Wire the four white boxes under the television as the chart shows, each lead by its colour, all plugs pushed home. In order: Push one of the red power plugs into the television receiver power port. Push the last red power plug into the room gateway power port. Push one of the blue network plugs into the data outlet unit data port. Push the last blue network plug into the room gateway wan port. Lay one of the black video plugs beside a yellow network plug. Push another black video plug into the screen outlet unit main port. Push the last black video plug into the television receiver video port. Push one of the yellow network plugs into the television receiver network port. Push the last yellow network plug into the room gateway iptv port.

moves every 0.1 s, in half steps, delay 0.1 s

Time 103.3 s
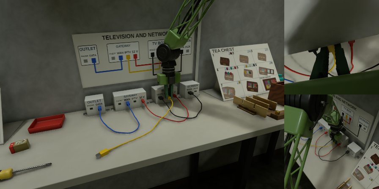C521 R532583445500600499596500526014e586435390

R497502512
R495502513
R494502516
R495502518
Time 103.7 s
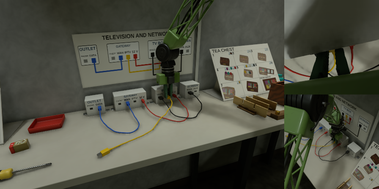C521 R531583447501600499596500526014e586436391

hold
R495502513503500503500
hold
hold
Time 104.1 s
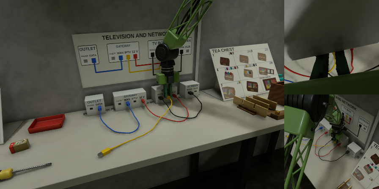C521 R531583447501600498596500527014e586436391

R497502508
R497502503503500501512
R499502503
hold
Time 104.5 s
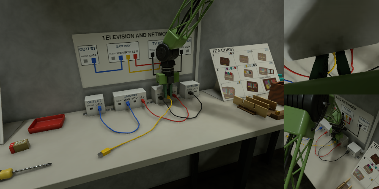C521 R531583448500600499596500526021e586436391

hold
R499496498
R500478496
R496456486500496500515
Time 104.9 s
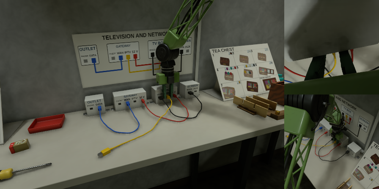C521 R531583448500600500596500526027e586436391

R478448457500482500500
R455456426500466500500
R440470406500456500500
R436478402500452500500
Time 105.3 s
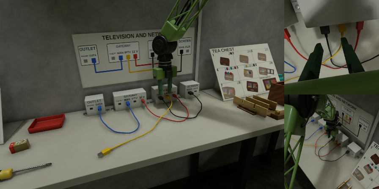C521 R526574439500600500592500539042e586429383

R433484401500452500500
R432484399500452500500
R432484399500450500500
R432484399500450500500
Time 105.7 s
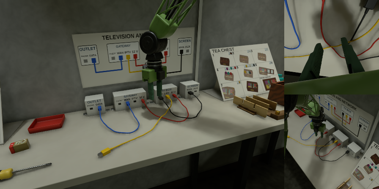C521 R510569415500600500569500572042e579425369

R432484399498450501500
R432484399498450501500
R432484399500450500500
R432482399500450500500
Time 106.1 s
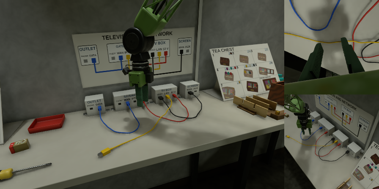C521 R496566393500600500538500592042e571424355

R430484400500452500500
R433488401498452501500
R435496400498450501500
R438508407500452500500
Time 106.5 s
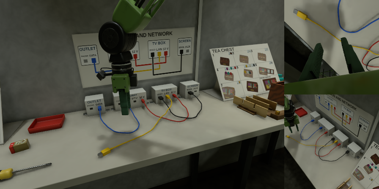C521 R481562372500600500502500600042e564424341

R448520425500460500500
R465522448500472500500
R484514474498486501500
hold
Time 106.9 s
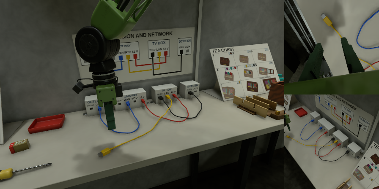C521 R472566358500600500476500597042e557428332

hold
hold
R491522500500484500485
R483544497500468500500
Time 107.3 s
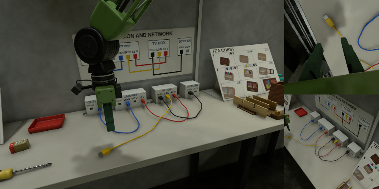C521 R472566357500600499474501597042e556429332

R474568496500454500500
R472574495501446502500
R479574497501456502500
R488564499500476500500
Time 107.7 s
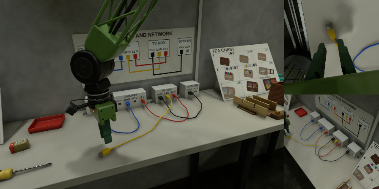C521 R466581356500600500443500582027e549438333

R496550500500490500500
R498544501
R500524500
hold
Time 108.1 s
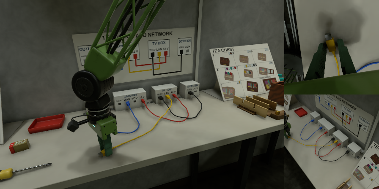C521 R465591356500600500437500578027e543445334

R500502500
hold
R500500500500500500473
hold
hold
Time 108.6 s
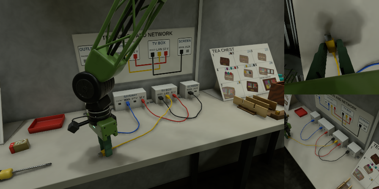C521 R465592356500600500437500578018e543446334

hold
hold
hold
R500496500
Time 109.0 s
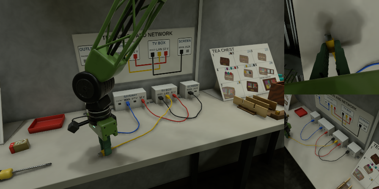C521 R465592356500600500437500578014e543446334

R500478500
R502456505500504500500
R512440525500522500500
R519440551500542500500
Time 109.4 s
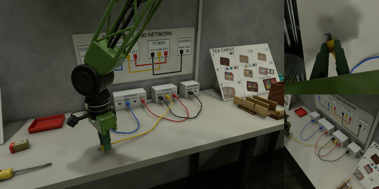C521 R466585357500600500440500580014e545443334

R527460569500558500500
R528484577500566500500
R531496583500570500500
R531498583500570500500
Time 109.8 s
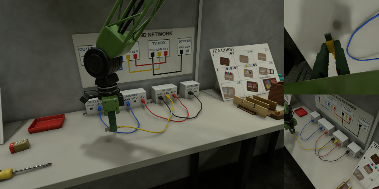C521 R471578372500600500479500598014e551438341

R532498580500568500500
R532500580502568499500
R531500583502570499500
R531498583500570500500
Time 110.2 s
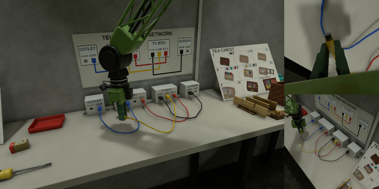C521 R478578389500600500531500595014e556438351

R531498583500570500500
R533498582500568500500
R533500582500568500500
R530502585500568500500
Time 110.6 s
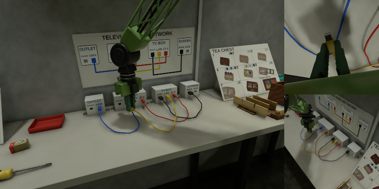C521 R485578407500600500574500568014e560439362

R524510588500564500500
R518520588500556500500
R507526574500536500500
R498526549
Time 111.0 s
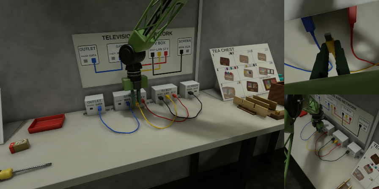C521 R490581426500600500596500529014e563443373

R495516522
hold
hold
R500500500500502500500
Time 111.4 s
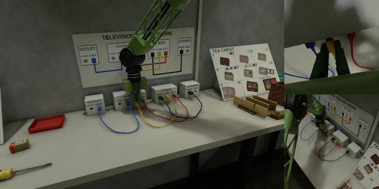C521 R489583430500600500596500527014e562448378

hold
hold
hold
R498500505
R498500510
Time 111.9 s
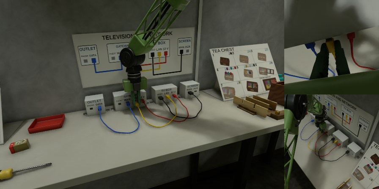C521 R489584430500600500597500526014e562448378

R498500510
R498500510
R498500510
R499500512
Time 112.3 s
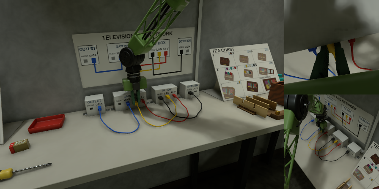C521 R488583432500600500597500526014e562449379

R496500511
R495500513
R495500513
R496500515
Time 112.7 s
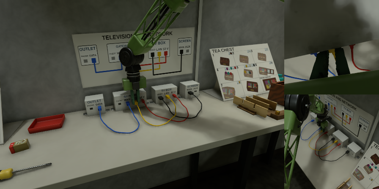C521 R488583434500600499597500526014e562450380

R495500518
R493500519
hold
hold
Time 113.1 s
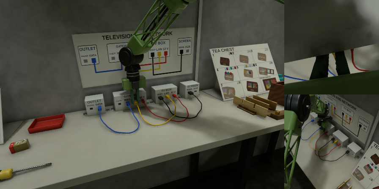C521 R488583435501600499597500526014e562452381

R496500506
R499500503503498503512
R499500503
hold
hold
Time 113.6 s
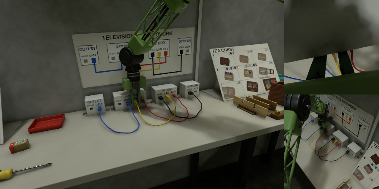C521 R488583436500600500596500527027e562451381

R499498498
R500480496
R502458490
R507432477
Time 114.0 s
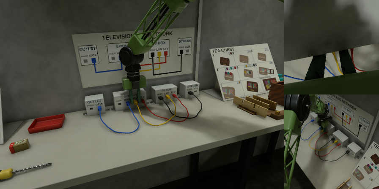C521 R487583436500600500596500527027e563450380

R511418462499500498540
R517416440499500498540
R519422426500500500540
R523430419500500500540
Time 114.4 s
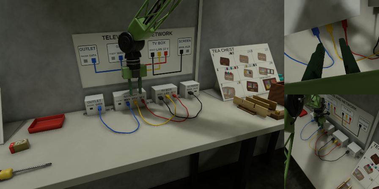C521 R489568429500600500596500527034e568438373

R523438424500500500540
R517454440499500498536
R510468458
R506486480
